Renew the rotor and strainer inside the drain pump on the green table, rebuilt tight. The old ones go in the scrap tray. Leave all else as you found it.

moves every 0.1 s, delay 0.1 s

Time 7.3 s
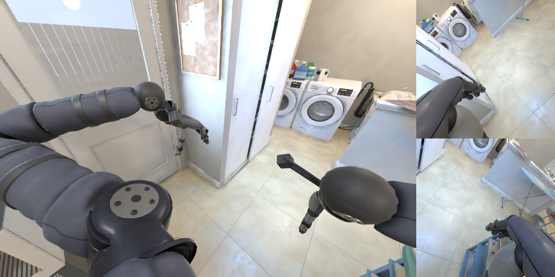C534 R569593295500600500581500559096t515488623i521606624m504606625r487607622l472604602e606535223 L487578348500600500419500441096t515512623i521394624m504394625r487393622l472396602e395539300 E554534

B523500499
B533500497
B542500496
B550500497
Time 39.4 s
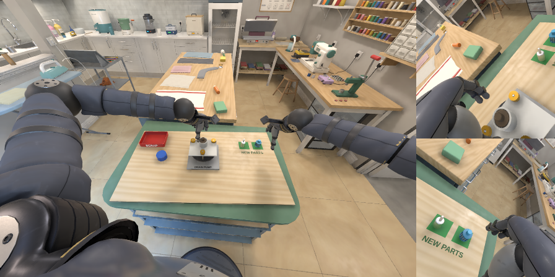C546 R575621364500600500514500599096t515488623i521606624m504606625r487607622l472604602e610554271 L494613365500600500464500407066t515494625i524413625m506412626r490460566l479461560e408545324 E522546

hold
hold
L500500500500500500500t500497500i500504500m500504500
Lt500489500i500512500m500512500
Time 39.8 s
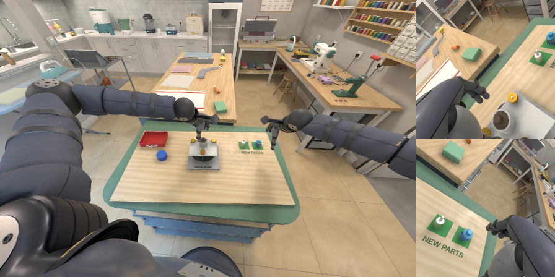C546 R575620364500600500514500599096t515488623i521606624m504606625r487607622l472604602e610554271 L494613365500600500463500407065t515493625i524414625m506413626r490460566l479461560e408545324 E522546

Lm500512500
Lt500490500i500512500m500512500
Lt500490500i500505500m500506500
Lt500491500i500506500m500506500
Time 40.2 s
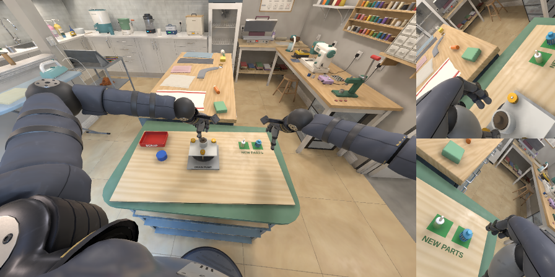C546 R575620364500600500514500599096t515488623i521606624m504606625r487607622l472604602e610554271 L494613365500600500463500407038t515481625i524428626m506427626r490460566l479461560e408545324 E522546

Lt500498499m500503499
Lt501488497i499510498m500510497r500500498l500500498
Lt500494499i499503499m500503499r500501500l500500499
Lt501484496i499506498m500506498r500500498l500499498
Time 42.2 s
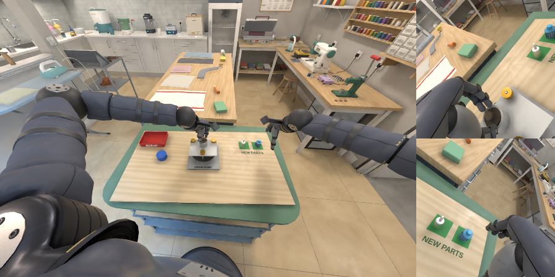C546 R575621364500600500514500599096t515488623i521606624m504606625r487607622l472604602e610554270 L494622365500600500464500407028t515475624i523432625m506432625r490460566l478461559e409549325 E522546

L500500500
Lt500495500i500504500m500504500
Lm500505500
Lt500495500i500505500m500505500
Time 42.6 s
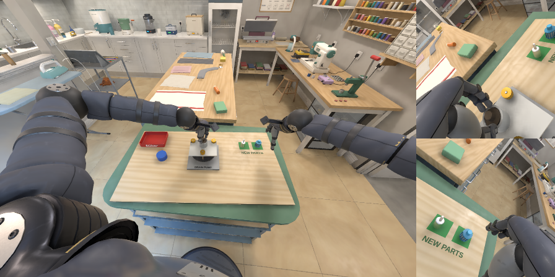C546 R575621364500600500514500599096t515488623i521606624m504606625r487607622l472604602e610554271 L494622365500600500464500407022t515472624i523434625m506435625r490460566l478461559e409549325 E522546

Lt500496500i500505500m500505500
Lt500496500i500505500m500505500
Lt500496500i500505500m500505500
Lt500496500i500505500m500505500
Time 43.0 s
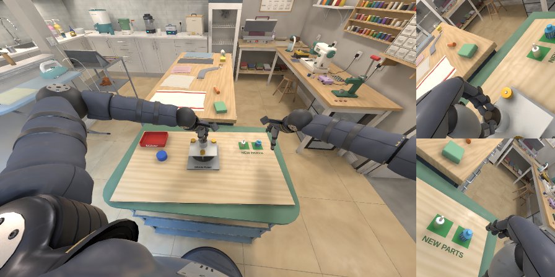C546 R575621364500600500514500599096t515488623i521606624m504606625r487607622l472604602e610554271 L494622365500600500464500407012t515467624i523440625m506441626r490460566l478461559e409549325 E522546

Lt500498500
Lt500494498i500502499m500502498
Lt501487496i499504498m500504497r500500497l501499498
L500499500t502482493i499507497m500507496
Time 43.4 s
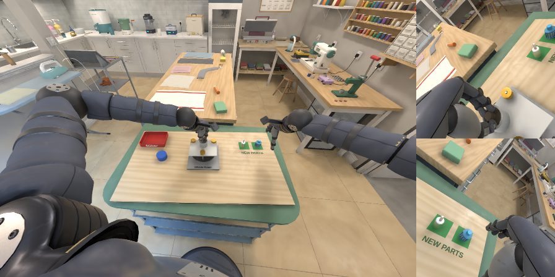C546 R575621364500600500514500599096t515488623i521606624m504606625r487607622l472604602e610554271 L494622365500600500464500407009t515466624i524441625m506442625r490460565l479461559e409549325 E522546

L500492500t502484494r500500497l501500497
L500484500i498509497m499508497r500500497l500500498
L500480500l500500498
L499481500r500500497l500500498
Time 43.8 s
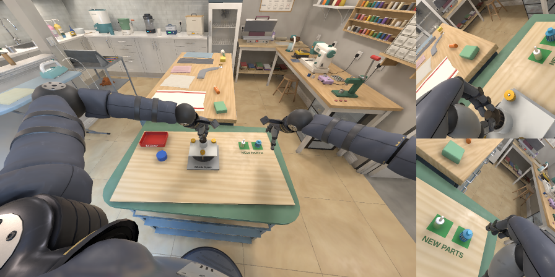C546 R575621364500600500514500599096t515488623i521606624m504606625r487607622l472604602e610554271 L494616365500600500464500407007t515464624i524441625m506443625r490460561l479460556e408547324 E522546

L494484502500499500500t502485495r500500497l501499498
L487488505500498500500
L474494510500495500500r500499497l500499498
L462499514500492500500e479502485
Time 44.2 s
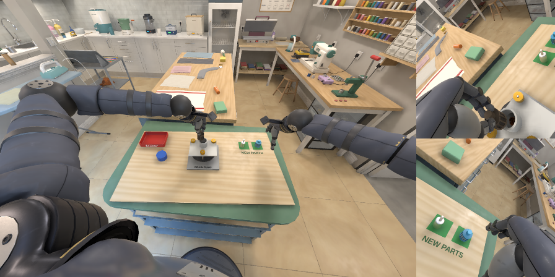C546 R575621364500600500514500599096t515488623i521606624m504606625r487607622l472604602e610554271 L490611367500600500466500406007t515464624i524441625m506443625r490460559l479459554e405545322 E522546

L455504516499490500500e478501483
L453506518500489500500r500499499l500499498
L453508518500490500500
L453510518500490500500
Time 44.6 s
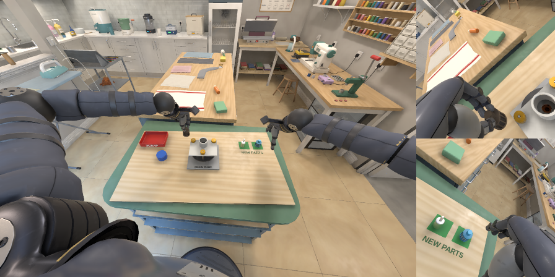C546 R575620364500600500514500599096t515488623i521606624m504606625r487607622l472604602e610554271 L468613375500600500482500402007t515464624i524441625m506443625r490459557l478458551e393547313 E522546

L454511517500489501500r499499499
L454511517500489501500
L454512518500490500500
L453513518500490500500e491502489
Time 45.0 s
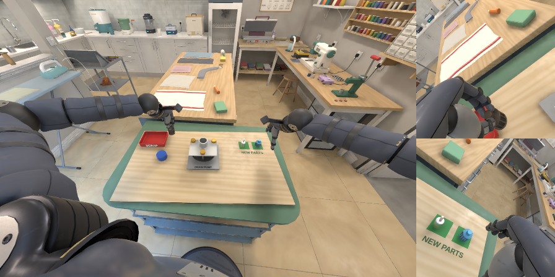C546 R575620364500600500514500599096t515488623i521606624m504606625r487607622l472604602e610554271 L447618383500600499498499400007t515464624i524441625m506443625r490458556l478458551e387551307 E522546

L454513518501490500500
L455514517501490500500
L455517516500490501500
L455517517500490501500
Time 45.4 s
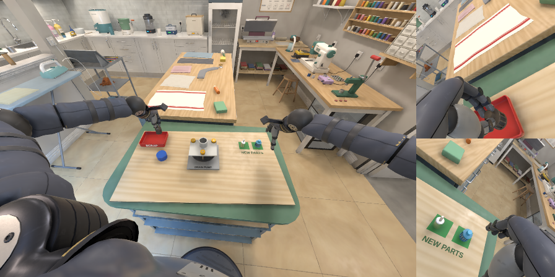C546 R575621364500600500514500599096t515488623i521606624m504606625r487607622l472604602e610554271 L427625391500600500513500401007t515464624i524441625m506443625r490458556l478458551e385553304 E522546

L457519517500490500500
L461521515501491500500
L472523511501494500500
L484521506500497500500e505502507
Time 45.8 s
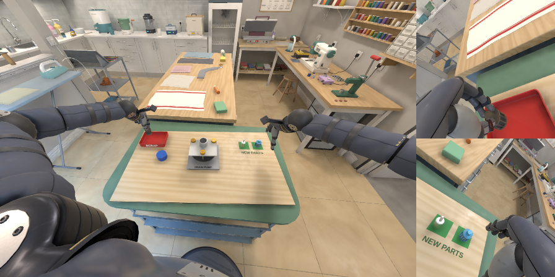C546 R575621364500600500514500599096t515488623i521606624m504606625r487607622l472604602e610554271 L410634397500600500526500403007t515464624i524441625m506443625r490458556l478458551e386555305 E522546

L493512502500498501500i498510496r500499500e505500507
L499503501
hold
hold
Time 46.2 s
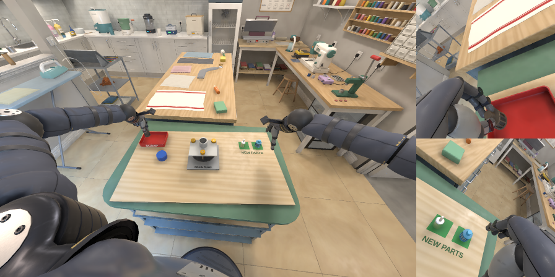C546 R575621364500600500514500599096t515488623i521606624m504606625r487607622l472604602e610554271 L409638398500600500527500404007t515464624i523442625m506443625r490457556l478458551e387555307 E522546

L501506497
L501513496
L501516497
L501514499
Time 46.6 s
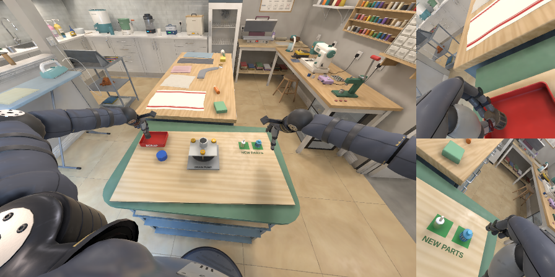C546 R575621364500600500514500599096t515488623i521606624m504606625r487607622l472604602e610554271 L409642397500600500527500404007t515464624i523442625m506443625r490457556l478458551e387556307 E522546

L501511499
L500509500
L499505500
hold
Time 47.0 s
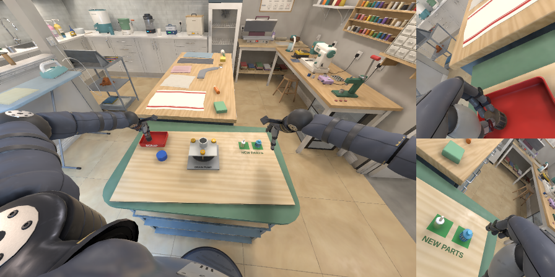C546 R575621364500600500514500599096t515488623i521606624m504606625r487607622l472604602e610554271 L409647397500600500527500404007t515464624i523442625m506443625r490457556l478458551e389557309 E522546

hold
L501500499500502500500t501489496i499507497m500505498
L501500500500503500500t500496499i500503499m500502499
L500500500500503500500t500501500i500499500m500499500
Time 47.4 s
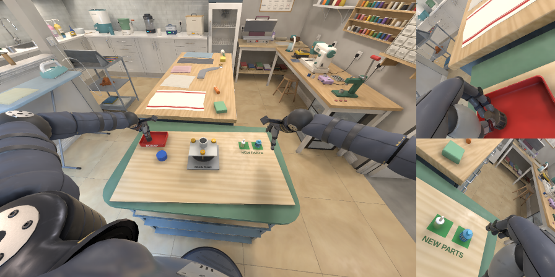C546 R575621364500600500514500599096t515488623i521606624m504606625r487607622l472604602e610554271 L409647397500600500525500403007t515465624i524442625m506443625r490457556l478458551e389558309 E522546

L500500500500502500500t500502500i500498500m500498500
L499500500500502500500t500503500i499496500m500497500
L500498500500502500500t500504500i500496500m500496500
L500489499500502500500t500508500i500492500m500490500r500502503l500502504
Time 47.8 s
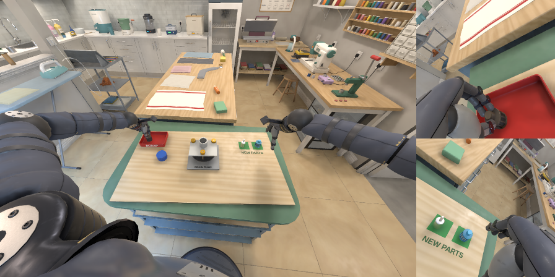C546 R575621364500600500514500599096t515488623i521606624m504606625r487607622l472604602e610554271 L409647397500600500522500402013t515468624i523439625m506441625r490457556l478458551e389558309 E522546

L501481499500502499500r500502506l500501503
L506481497500508500500r500500505l501502506
L511485493500516500500r500500503
L518487490500525500500r500500502l500500503
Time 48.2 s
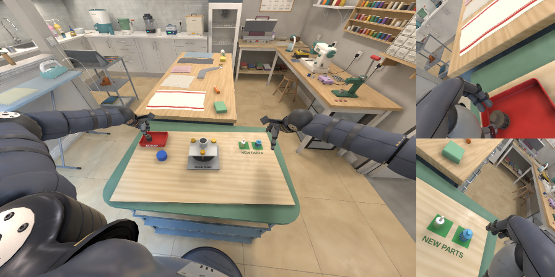C546 R575621364500600500514500599096t515488623i521606624m504606625r487607622l472604602e610554271 L412639396500600500509500400028t515475624i524432625m506431625r490458562l479461556e385556305 E522546

L521489488500531500500r500500502l500500502
L523489488500534500500r500500502l500500502
L523491488500534500500r500500502
L523492488500534500500
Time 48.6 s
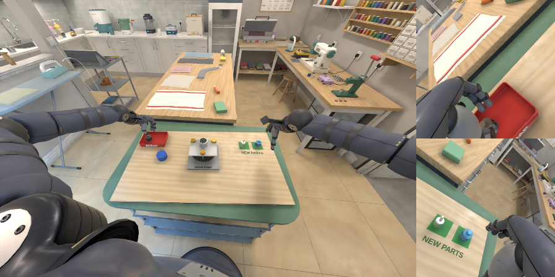C546 R575621364500600500514500599096t515488623i521606624m504606625r487607622l472604602e610554271 L421634390500600500461500408029t514475624i524431625m506431625r490459564l478461559e382555301 E522546

L524492486500536500500r500501501l501500501
L526491486500539500500r500501501
L528492485500541500500
L531492483499545500500r500500501
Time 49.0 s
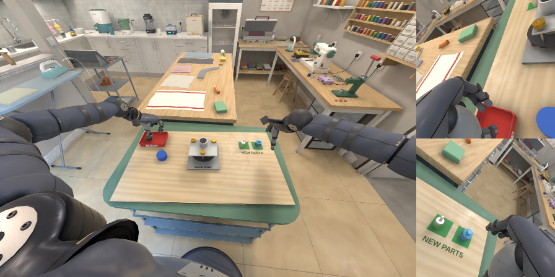C546 R575621364500600500514500599096t515488623i521606624m504606625r487607622l472604602e610554271 L431631385499600500422500437029t514475624i524431625m506431625r490460565l479461560e383556302 E522546

L533491482499548500500
L534491482500549500500
L534492482500549500500
L533492482499549500500
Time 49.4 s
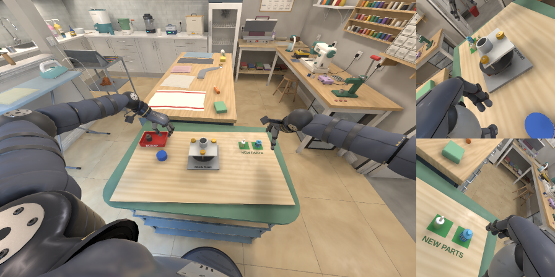C546 R575621364500600500514500599096t515488623i521606624m504606625r487607622l472604602e610554271 L445627377500600501400500504029t514475624i524431625m506431625r490459566l479461560e390558311 E522546

L533492482499549500500e535501528
L533493482500549501500e538498528
L533493482500548501500e540496526
L533493482500548501500e540494522
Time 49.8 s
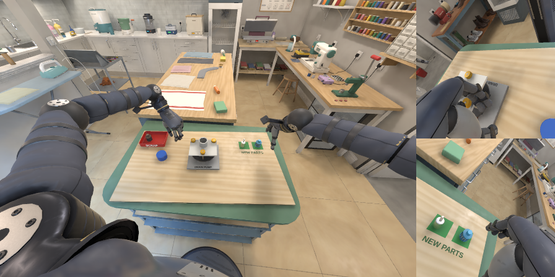C546 R575620364500600500514500599096t515488623i521606624m504606625r487607622l472604602e610554270 L461623368500600500436500577029t514475624i524431625m506431625r490459566l479461560e409558325 E522546

L534494482500549500500e542493520
L533494482500549500500e541495517
L533494482500548501500e540495513
L533495482500548501500e540494511
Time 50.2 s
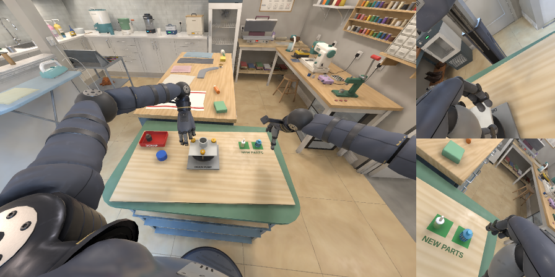C546 R575620364500600500514500599096t515488623i521606624m504606625r487607622l472604602e610554270 L476621360500600500505500600029t514475624i524431625m506431625r490459566l479461560e427555332 E522546

L533496482500547500500e539493509
L532498482500546500500e535494506
L529500484500542500500e531496504
Re501499500 L522503488500532500500e526494502
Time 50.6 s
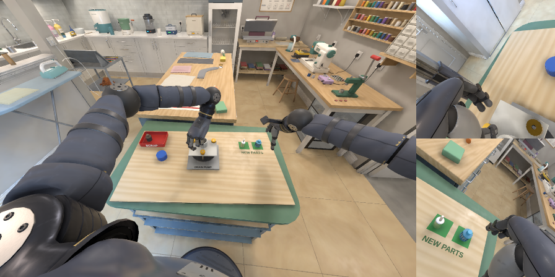C546 R575621364500600500514500599096t515488623i521606624m504606625r487607622l472604602e610554271 L488620354500600500563499578029t514475624i524431625m506431625r490459566l479461560e439553335 E522546

L514505492500521500500e519490501
Re501503499 L507503496500510500500e510492500
hold
L499501500
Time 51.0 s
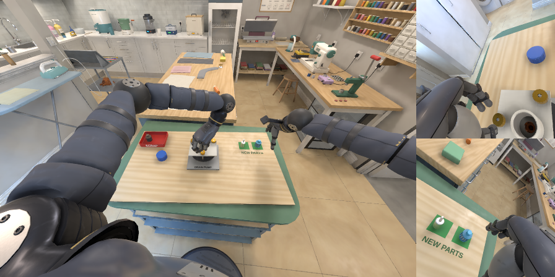C546 R575621364500600500514500599096t515488623i521606624m504606625r487607622l472604602e610554271 L494621351500600500581500558029t514475624i524431625m506431625r490459566l479461560e448550336 E522546

L499499501500500500500
L500500500
L501503500
L501512501
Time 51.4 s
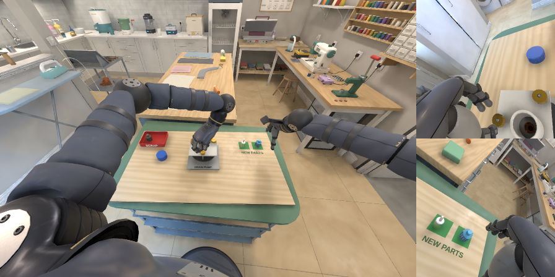C546 R575621364500600500514500599096t515488623i521606624m504606625r487607622l472604602e610554270 L494621351500600500581500558029t514475624i524431625m506431625r490459566l479461560e448550336 E522546

L500519501
L499519501
L500513501
L500506500
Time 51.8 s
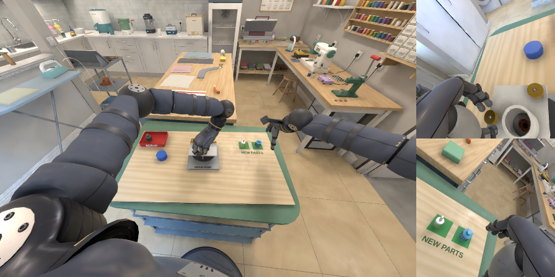C546 R575621364500600500514500599096t515488623i521606624m504606625r487607622l472604602e610554270 L494629351500600500581500558029t514475624i524431625m506431625r490459566l479461560e449555336 E522546

L500501499
hold
hold
L500500500500498500500t501496500i500504500m501504500
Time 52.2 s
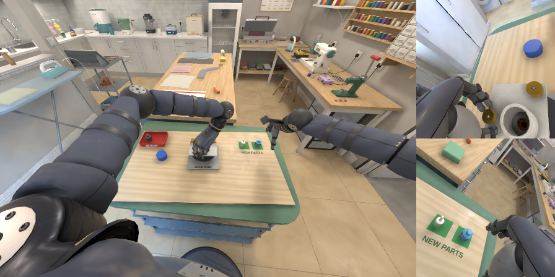C546 R575621364500600500514500599096t515488623i521606624m504606625r487607622l472604602e610554271 L494629351500600500581500558029t514475624i524431625m506431625r490459566l479461560e449555336 E522546

hold
L500500500500497500500i500504500m500505500
L500500500500497500500t500497500i500504500m500504500
L500500500500498500500
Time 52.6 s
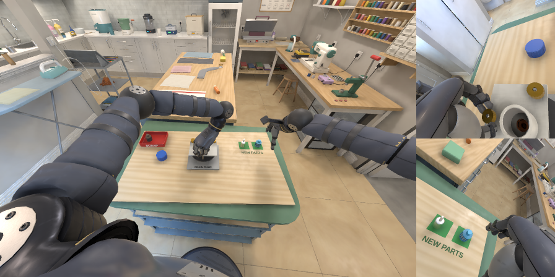C546 R575621364500600500514500599096t515488623i521606624m504606625r487607622l472604602e610554270 L494629351500600500579500561021t515472624i524436625m506436625r490459566l479461560e449555336 E522546

L500500500500496500500t500497500m500501500
L500500500500485500500t500496499m500503499e497502500
L500500500500472500500t501487496i499506498m499507497r500500497l500500498
L500500500500460500500t503478492i498510496m499511495e485506499
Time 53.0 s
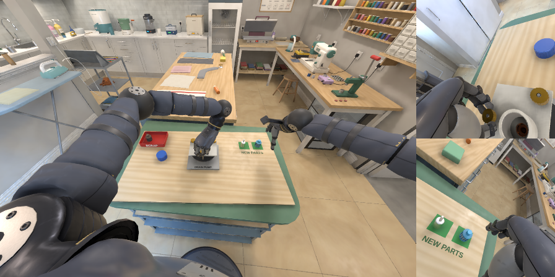C546 R575621364500600500514500599096t515488623i521606624m504606625r487607622l472604602e610554271 L494630351500600500563500578017t514469624i524438625m506437625r490459565l479461559e447557336 E522546

L499500500500451499500t503478492i498511496m499512495r500500497l501500497e477504499
L499500500500447499500t503478492i498512496m500512495r500500497
L499499500500447500500l501500498e462503494
L499500500500446499500t506478492r500500497l500500498
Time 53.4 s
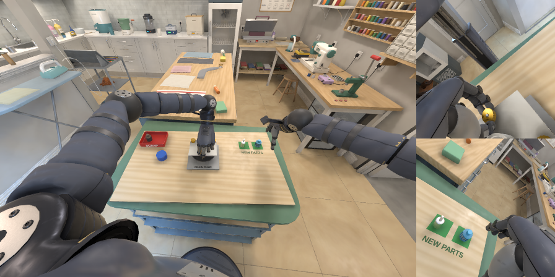C546 R575621364500600500514500599096t515488623i521606624m504606625r487607622l472604602e610554271 L494630351499600501491499600015t513469624i524439625m506438625r490460562l479461556e435558334 E522546

L500500501500446499500i498510497r500500497l500500498e454499488
L499500500500447499500t505479493i498510497m499511496l500500498
L499500500500447499500t504481493i498510497m499510496r500499497l500499498e453494481
L499500500500446499500t503482494i498510497l500499498
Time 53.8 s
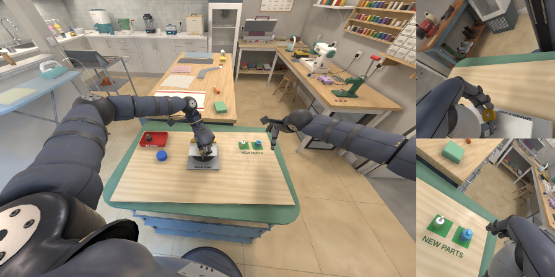C546 R575621364500600500514500599096t515488623i521606624m504606625r487607622l472604602e610555271 L494630351499600500421500561015t515468624i524438625m506438625r490460559l479460554e415558328 E522546

R499500500e501500500 L499500500500448500500t502484495i498509497m500509497l500499498e464487481
Re500502500 L499500499501457500500m500508497r500499498l500499498e477482486
L499500499501467500500t502485496
L499500500501471500500t502486495i498509497r499499499l500499499e493481494
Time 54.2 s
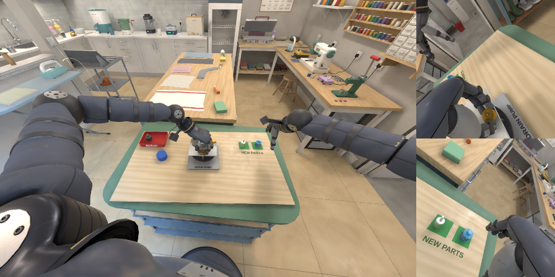C546 R575621364500600500514500599096t515488623i521606624m504606625r487607622l472604602e610554271 L493630351499600500400499505015t515468624i524438625m506438625r490458556l478459551e405553323 E522546

L499500500501473500500t502486496m500508497r499498499
L499500499500475500500t501488496i498508497m500507497e497492497
L500501499500475500500r500499500e493508496
L500500499500481499500t501489497i499507498m500506497
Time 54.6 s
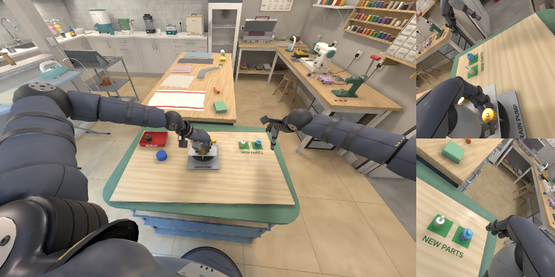C546 R575621364500600500514500599096t515488623i521606624m504606625r487607622l472604602e610555271 L493629351499600500406499466016t516469624i523438625m506438625r490457555l478458551e403546321 E522546

L499500500t502484495i499508498m500508497
L499500500500498500500t503480493i499510497m499510496
R501500499 L500500500t503479493i498512496m499511495
R501500500
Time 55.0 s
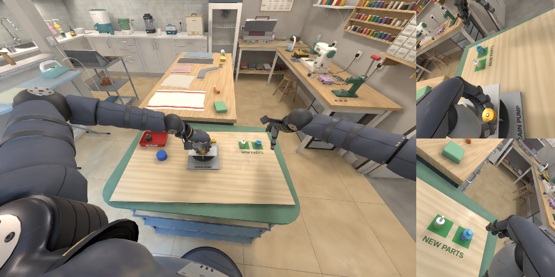C546 R575620364500600500514500599096t515488623i521606624m504606625r487607622l472604602e610554271 L493629351500600500411500455015t516468624i524438625m506438625r490457556l478458551e401549320 E522546

Lt502481493i498511496
L500500500500502500500t501491497i499505498m500505498
L501499500500505500500t500501500i500499500m500499500
L501499499500512501500t500501500i500498500m500498500
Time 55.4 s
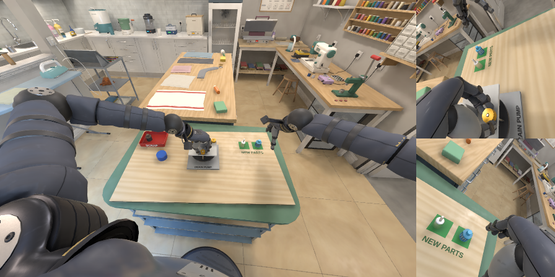C546 R575620364500600500514500599096t515488623i521606624m504606625r487607622l472604602e610554270 L494629351500600500409500458017t516469624i524438625m506438625r490457556l478458551e402548320 E522546

L500498500500520501500t500502500i500497500m500497500
L500497500500524500500t500503500i500496500m500496500e500507501
L501496500500526499500t500503500
L500498500500531500500t500503500
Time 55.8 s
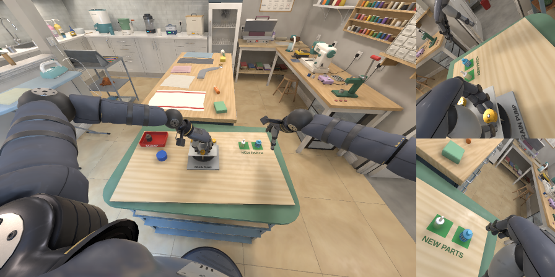C546 R575621364500600500514500599096t515488623i521606624m504606625r487607622l472604602e610555271 L494629351499600500401499485023t516472624i524434625m506435625r490457556l478458551e402550321 E522546

L500498500500536500500t500501500i500498500m500498500r500501502l500501501
L501498500500540500500t500501500r500502506l501502505
L501499499500545500500r500501504l500501504e528510516
L501499499500549500500r500503504l501502504
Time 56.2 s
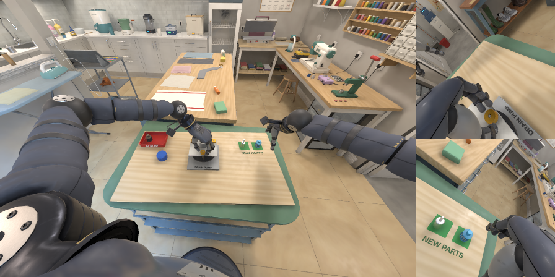C546 R575621364500600500514500599096t515488623i521606624m504606625r487607622l472604602e610555271 L494628351499600500408500540027t516474624i524432625m506432625r490459559l478460554e408556324 E522546

L501497499500550500500r500502504l501502503e540503518
L500495498500551500500t499501500l501501503
L500496499501551500500e543497514
L499499499501551501500r500500502l500500502e542497511
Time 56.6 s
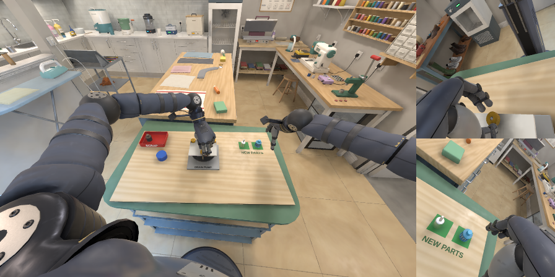C546 R575621364500600500514500599096t515488623i521606624m504606625r487607622l472604602e610555270 L494626350501600500461501592028t515474624i524431625m506432625r490461564l479461558e424558331 E522546

L499500500501551501500
L498501501501551501500r500499501l500500501e536496506
L499504501501551501500r500499501
L499506501501549501500
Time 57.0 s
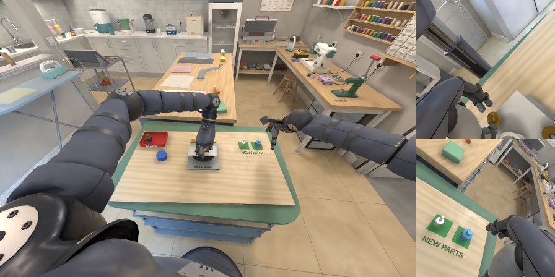C546 R575621364500600500514500599096t515488623i521606624m504606625r487607622l472604602e610555270 L494627350501600500545500589028t515475624i524431625m506432625r490460566l478461559e443557335 E522546

L500508501501541501500e518498501
L500507502501531501500e514495501
L500504501500517501500e508498500
L500501500500505500500
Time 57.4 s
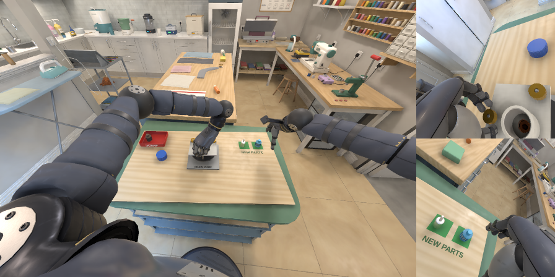C546 R575620364500600500514500599096t515488623i521606624m504606625r487607622l472604602e610554271 L494629351500600499581501559028t515475624i524431625m506432625r490460566l478461559e449555336 E522546

hold
hold
L499500500500499500500t500496500i499504500m501505500
L499500500500498500500
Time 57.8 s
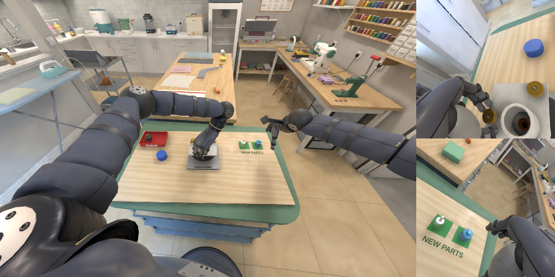C546 R575620364500600500514500599096t515488623i521606624m504606625r487607622l472604602e610554270 L494629351500600500581500559027t515474624i524432625m506433625r490460566l478461559e449555336 E522546

L500500500500497500500i500505500m500505500
L500500500500497500500t500502500i500504500m500503500
L500500500500497500500t501495499i500502499m500502499r500500499
L500500500500495500500t501487496i499504498m500505497r500500497l501499498
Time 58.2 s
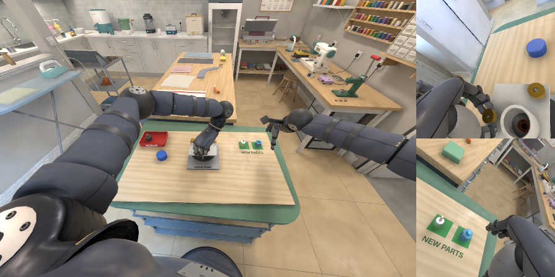C546 R575620364500600500514500599096t515488623i521606624m504606625r487607622l472604602e610554271 L494629351500600500578500563020t515472624i524437625m507437625r490460566l478461559e449556336 E522546

L500500500500485500500t501487497
L499500500500473500500t501487497i499505499m499506498r500500497l501499497
L499499500500460500500t502486496i499506498m499507497r500500497e485503499
L499499500500451500500t503485495i499507498l500500498
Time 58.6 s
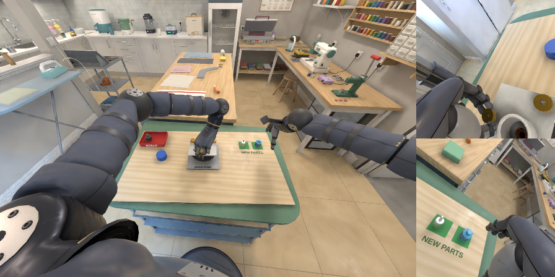C546 R575621364500600500514500599096t515488623i521606624m504606625r487607622l472604602e610555270 L494630351500600500548500588017t514470623i523437625m506438624r490460562l479460556e445558335 E522546

L498500500500447500500t503483494i499508497m500508496r500500497l500500498
R499500499 L498500500500446500500t503481493i499509497m500509496l500500498e461503494
L498500500500446500500t505480493m500509496r500499497l500499498
L497500500500446499500t508480493r500499497l500499498e453499488
